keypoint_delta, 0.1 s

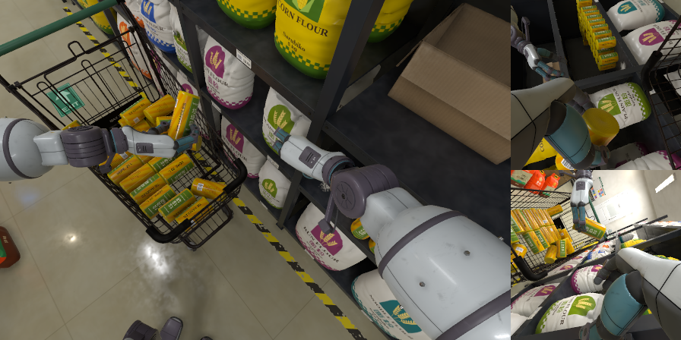R 122 585 345, 16 82 54, -81 -21 55, 80, tips 21 8 153, 30 108 155, 6 109 154. L -209 644 464, 35 41 84, -92 -2 39, 51, tips 22 -21 153, 30 -91 155, 6 -93 154. Base. Camera 1675, 1 89 46, 100 -2 0

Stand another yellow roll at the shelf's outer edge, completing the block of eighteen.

R487493503488503510482497498t500500500i500500500m500500500 L504499495517495496490496506t501477496i500515497m500507498 B500500500
